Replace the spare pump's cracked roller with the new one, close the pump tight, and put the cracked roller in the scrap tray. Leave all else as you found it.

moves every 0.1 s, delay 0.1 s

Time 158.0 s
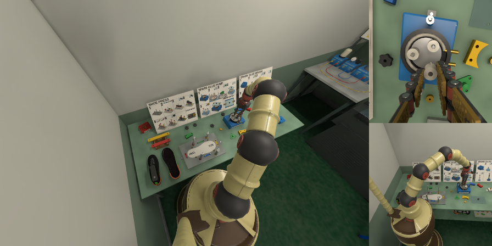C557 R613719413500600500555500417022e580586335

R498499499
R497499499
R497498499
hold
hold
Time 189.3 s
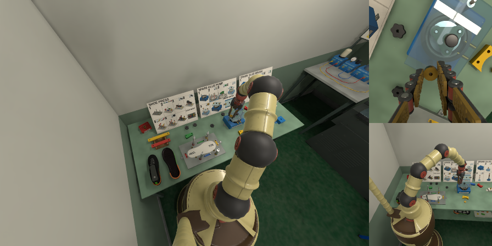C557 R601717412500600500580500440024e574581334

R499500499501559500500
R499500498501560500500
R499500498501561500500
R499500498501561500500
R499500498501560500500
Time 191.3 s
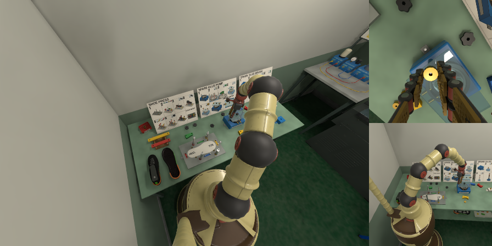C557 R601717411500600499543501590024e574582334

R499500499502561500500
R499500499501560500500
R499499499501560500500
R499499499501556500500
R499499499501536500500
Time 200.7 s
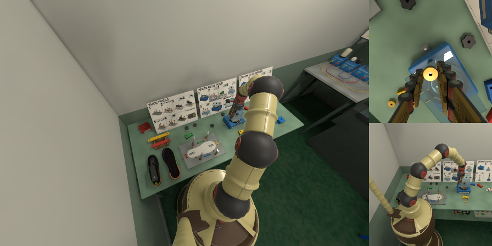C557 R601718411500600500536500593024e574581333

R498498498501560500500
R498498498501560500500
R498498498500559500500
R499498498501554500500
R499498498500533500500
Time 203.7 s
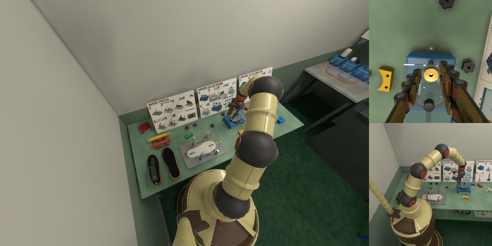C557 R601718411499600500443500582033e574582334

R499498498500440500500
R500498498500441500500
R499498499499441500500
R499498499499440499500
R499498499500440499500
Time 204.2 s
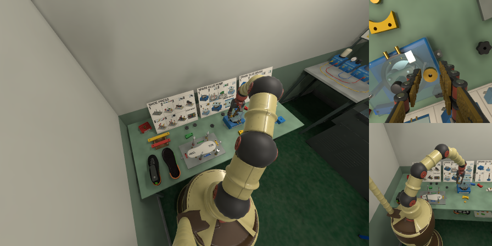C557 R601718411499600499401499486033e574582334

R499498498500441500500
R500498498499441500500
R500498499499440500500
R499498499500440500500
R499498499500440500500
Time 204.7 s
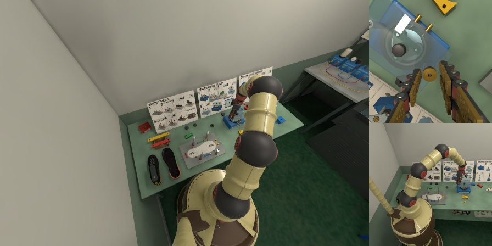C557 R601718411500600499479500402033e574582334

R499498498500440500500
R499498499500441500500
R499498499500441500500
R499498499499446500500
R499498499500467500500
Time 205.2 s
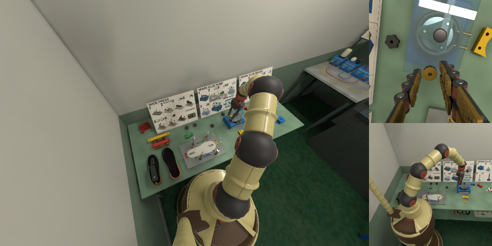C557 R601718411500600500576500435033e574582334

R499498499500488500500
hold
hold
R500498499500501500487
hold
hold
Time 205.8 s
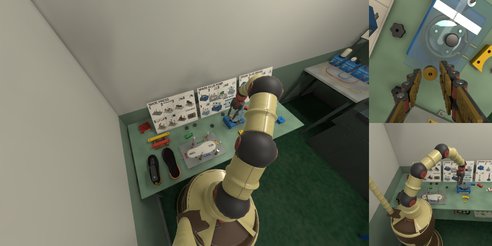C557 R601718411500600500582500443033e574582334

hold
hold
R499497498
hold
R499497498500500500495
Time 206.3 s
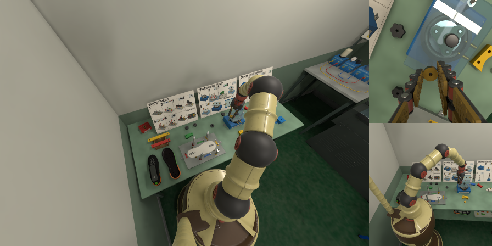C557 R601718411500600500582500443024e574582334

R499497498501505500500
R499497498501527499500
R499497498500548500500
R499497498500558500500
R499497498500560500500
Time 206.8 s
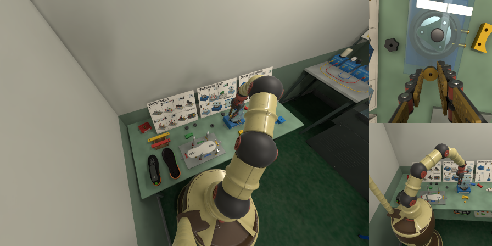C557 R601718411500600500546500411024e574581333

R499497497501560500500
R499497497501560500500
R499497497500560500500
R499498497500560500500
R499498497500560500500
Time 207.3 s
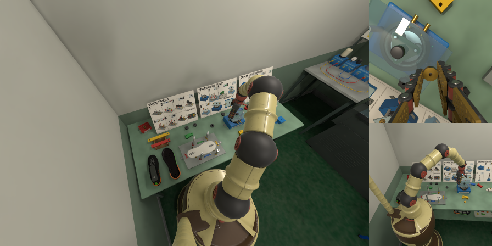C557 R601718410500600500441500419024e574581333

R499498497501560500500
R499498497501559500500
R499498497501559500500
R499498497500560500500
R499498497500560501500
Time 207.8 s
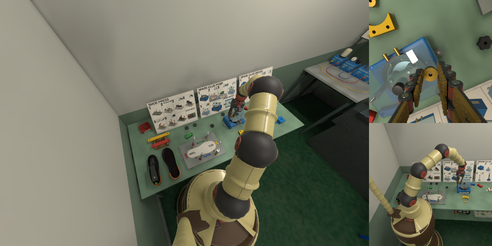C557 R601718411500600500401500516024e574582333

R499498497500560501500
R499498497501560500500
R498498497501560500500
R498498497501560500500
R498498497501560501500
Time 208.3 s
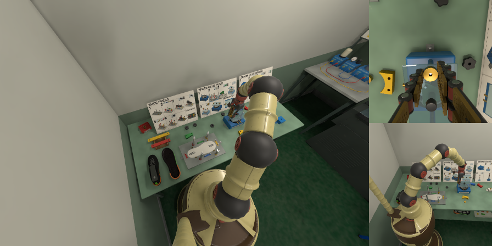C557 R601718411500600500482500598024e574582333

R499498497501560501500
R499498498501560500500
R499498498500560500500
R499497498501560500500
R499497498501560500500
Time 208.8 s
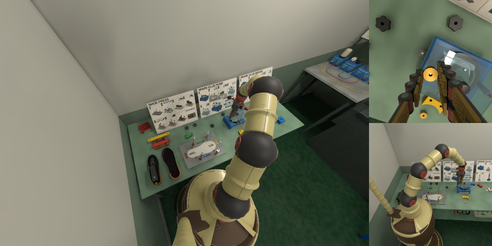C557 R601718411500600500573500569024e574582333

R499497498501560500500
R499497498500554500500
R499497498500532500500
R499497498500511500500
hold
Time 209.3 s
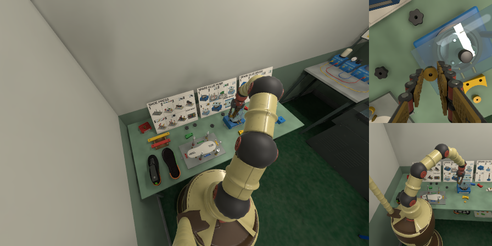C557 R601718411500600500600500492024e574582333

hold
R499497498500500500514
R499497498500500500509
hold
hold
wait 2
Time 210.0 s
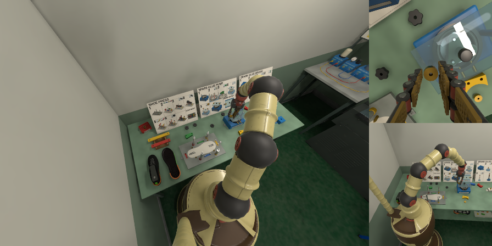C557 R601718411500600500600500491033e574581333

R499499499500494499500
R499499499500473499500
R499499499499451500500
R499498498499442500500
R499498498499441500500
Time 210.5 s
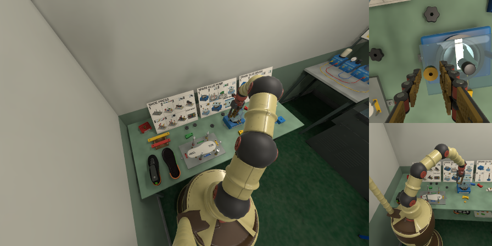C557 R601718411500600500592500539033e574582334

R499498498500440500500
R499498499500440500500
R499498499499440500500
R499498499499440500500
R499498499499440500500
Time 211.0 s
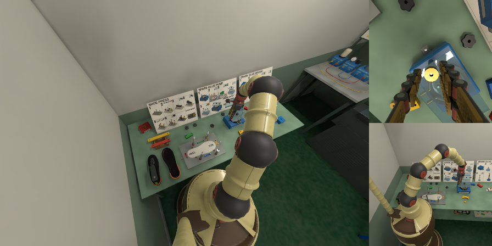C557 R601718411500600500507500600033e574582334

R500498498500441500500
R500498498500441500500
R499498498499440500500
R499498499499440500500
R499498500499440500500
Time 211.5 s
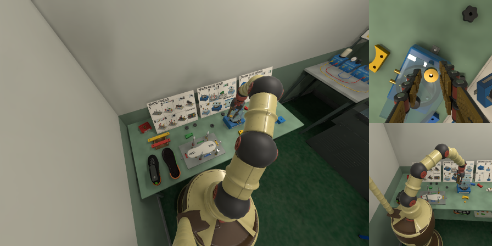C557 R601718411500600500409500541033e574582334

R499498499500441500500
R499498499500441500500
R499497498500440500500
R499497498499440500500
R499498499499440500500
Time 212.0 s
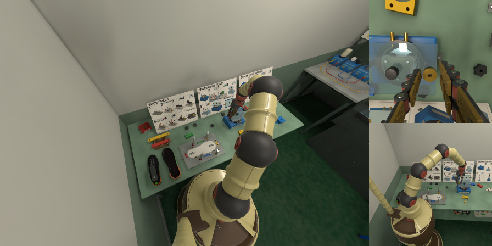C557 R601718411500600500416499445033e574582334

R499499499500440500500
R500498499500441500500
R500497498500441500500
R499497499500440500500
R499498499500440500500
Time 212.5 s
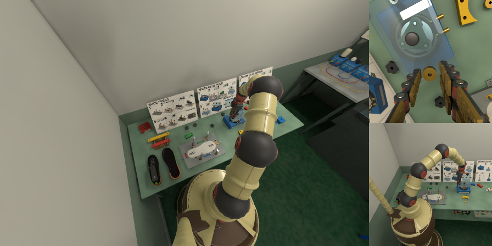C557 R601718411500600500511500401033e574582334

R499498499500440500500
R499498499500446500500
R499498499500468499500
R499498498500489499500
R499498498
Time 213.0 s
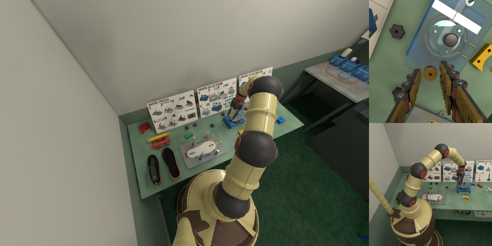C557 R601718411501600500582500442033e574581334

hold
R500498499500500500487
hold
R499498499
hold
hold
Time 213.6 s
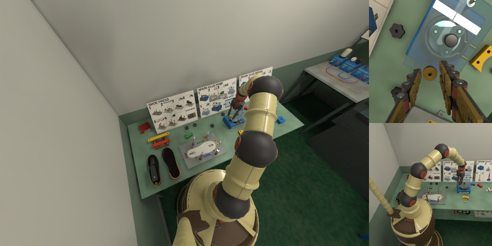C557 R601718411501600500582499443033e574581334

hold
hold
hold
R500498498500506500494
R500498498501527500500
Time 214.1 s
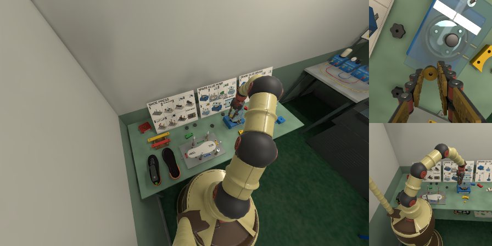C557 R601718411501600500582500443024e574581334

R500498498501548500500
R500498498501558500500
R500498498500560500500
R500498498500560500500
R500498497501561500500
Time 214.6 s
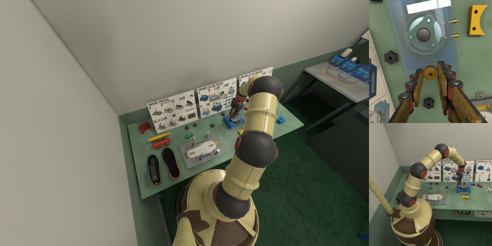C557 R601718411500600500515500401024e574582334

R500498497501561500500
R499498497500560500500
R499499497500560500500
R499499497500560500500
R499498497500560500500
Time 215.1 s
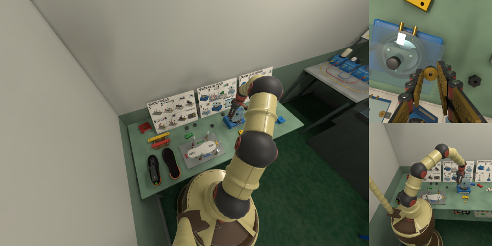C557 R601718411500600500418500442024e574582334

R499498497500560500500
R499498497501561500500
R499499497501561500500
R498499497500560500500
R498499497500560500500
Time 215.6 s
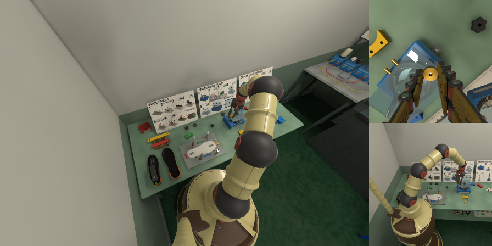C557 R601718411500600500418500557024e574582334

R498498497500560500500
R498498497501560500500
R498498497501560500500
R498498498501560500500
R498498498501560501500
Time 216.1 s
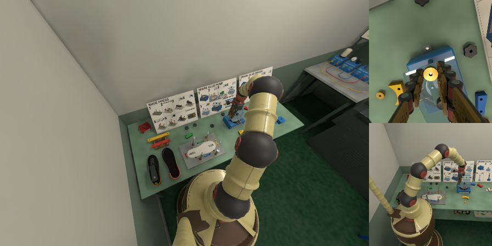C557 R601718411500600500502500600024e574582333

R498498498501560500500
R499498498501560500500
R499498498501560500500
R499498498501560500500
R499498498500554500500
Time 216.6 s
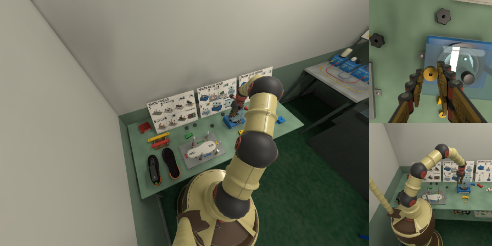C557 R601718411500600500591500542024e574582333

R499498498500533500500
hold
hold
R499498498500500499515
R499498498500500499509
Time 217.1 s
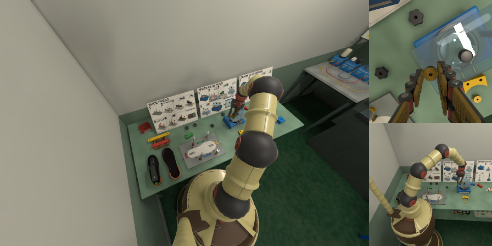C557 R601718411500600500600500492024e574582333

hold
hold
hold
hold
hold
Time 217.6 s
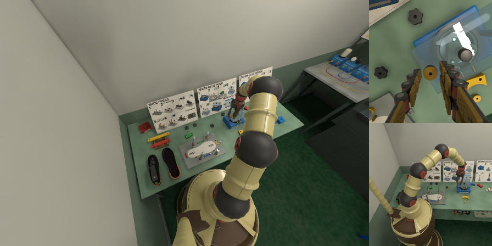C557 R601718411500600500600500492033e574582334

R499498499500485500500
R499498498500461500500
R499498498499445500500
R499498498499441500500
R499498499500440500500
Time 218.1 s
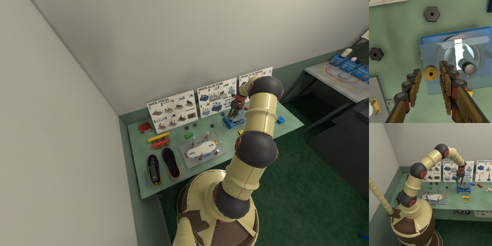C557 R601718411500600500592500539033e574582334

R500498499500440500500
R500498499499441500500
R499498499499441500500
R499498499499440500500
R499498498499440500500
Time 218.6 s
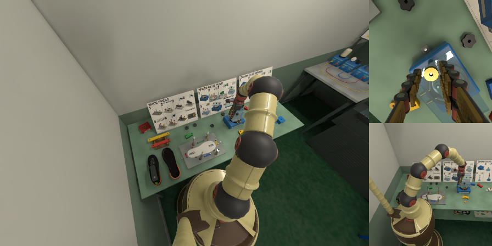C557 R601718411500600500506500600033e574582334

R499498498499441500500
R499498498500441500500
R499498499500440500500
R499498499499440500500
R499498499499440500500
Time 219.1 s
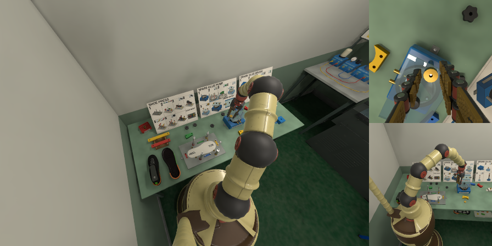C557 R601718411500600500414500550033e574582334

R500498499500441500500
R500498499500441500500
R499498498499440500500
R499498499499440500500
R499498499500441500500
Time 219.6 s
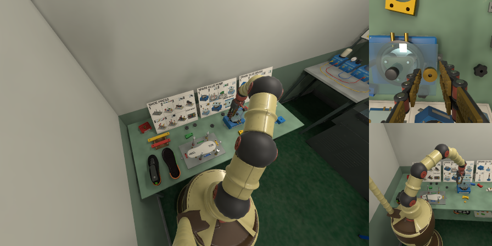C557 R601718411500600499416499445033e574582334

R499498499500441500500
R499498498500440500500
R499497499500440500500
R499497499500441500500
R499498499500441500500
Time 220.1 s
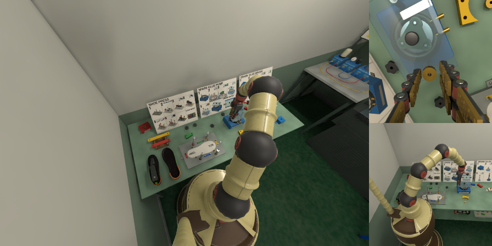C557 R601718411500600500511500401033e574582334

R499498499500441500500
R500498499500456499500
R500498498500479499500
R499498498
hold
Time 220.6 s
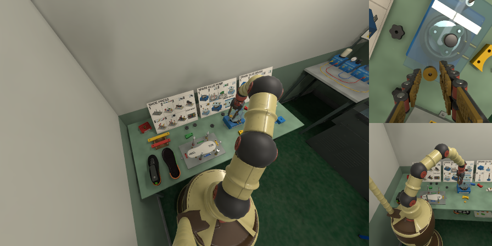C557 R601718411501600500582500443033e574581334

R499498499500500500485
hold
hold
hold
hold
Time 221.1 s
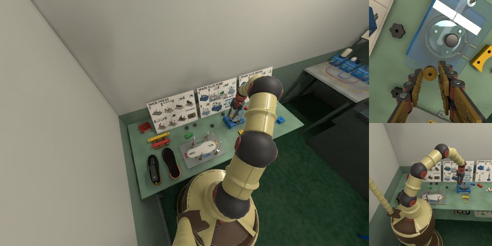C557 R601718411501600500582500443025e574582334

hold
hold
R500498498500500500491
R500498498500501500500
R500498498500514500500
R500498498500535500500
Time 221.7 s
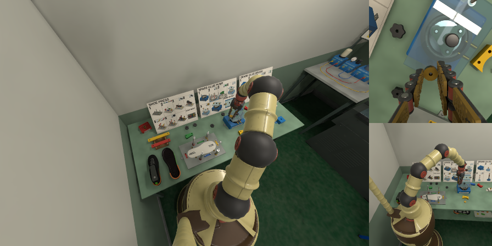C557 R601718411500600500580500440024e574582334

R500498498501549500500
R500498498501554500500
R500498498501554500500
R500498497500554500500
R500498497500555500500
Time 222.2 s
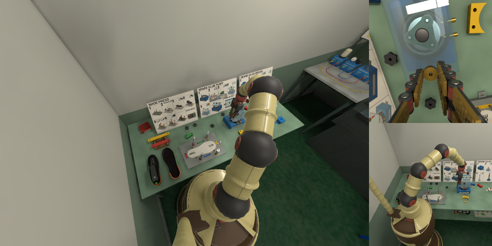C557 R601718411500600500513500401024e574582334

R500498497500555500500
R500498497501554500500
R499498496501554500500
R499498496500554500500
R499498496500554500500
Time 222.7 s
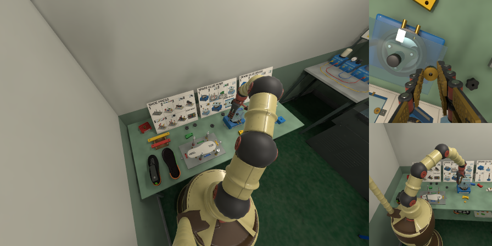C557 R601718411500600500424500435024e574582333

R499498496500550500500
R499498497500544500500
R498498497499535500500
R498498497499527500500
R499498498500517500500
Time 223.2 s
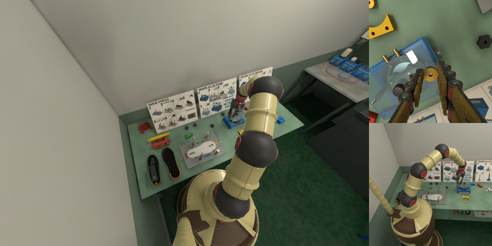C557 R601718411500600500401500512024e574582334

R499498499500508500500
hold
hold
R499498499501509500500
R499498499501516500500
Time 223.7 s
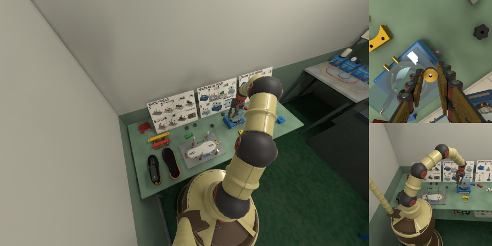C557 R601718411500600499404500528024e574582334

R499498499500518500500
R499498499500515500500
R499498498500510500500
R499498498
hold
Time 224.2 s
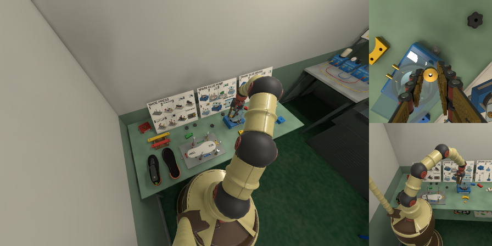C557 R601718411499600500413500549024e574582334

hold
R499498498500500500518
hold
hold
hold
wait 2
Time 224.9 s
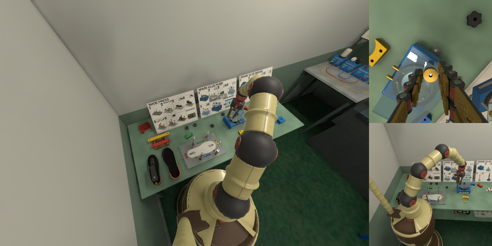C557 R601718411499600500413500550031e574582334

hold
R499498499
R499493499
R499484499
R503477495500496499500
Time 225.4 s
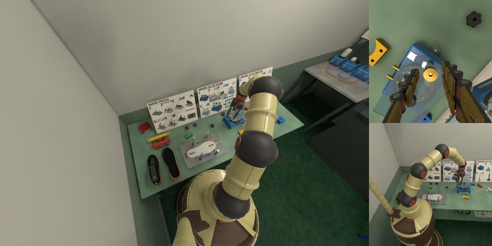C557 R601717411499600500413500550042e574582334

R509477487500489500500
R518483477500482500500
R528492466500476500500
R534497460500473500500
R535499458499472500500
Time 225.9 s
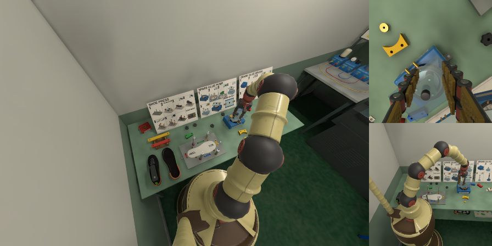C557 R611709400500600500403500522042e577574327

R535501458499472500500
R534507458499471500500
R532516461499471499500
R528526466499471499500
R521537472499472499500
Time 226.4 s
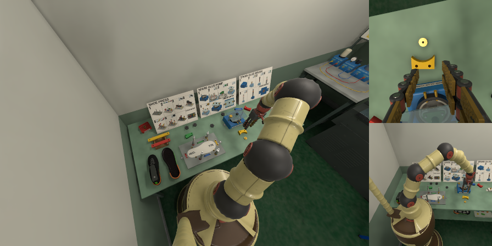C557 R629715380499600500405499470042e587571318

R515545480500472499500
R508544488500475499500
R503537494500482499500
R500524497500490499500
R499510498
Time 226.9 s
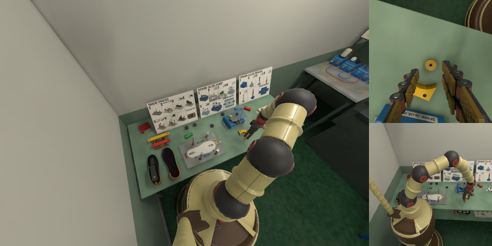C557 R635738372500600499426499433042e596585321

hold
hold
hold
R499511500501499500500
R499523500
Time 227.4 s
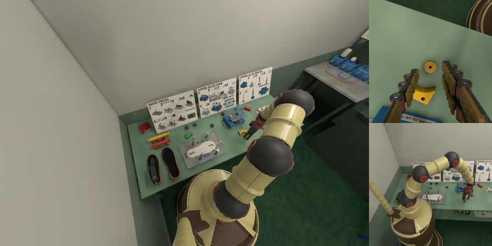C557 R636738373500600500427500432042e597586321

R499524498
R499516499
R499507499
hold
hold
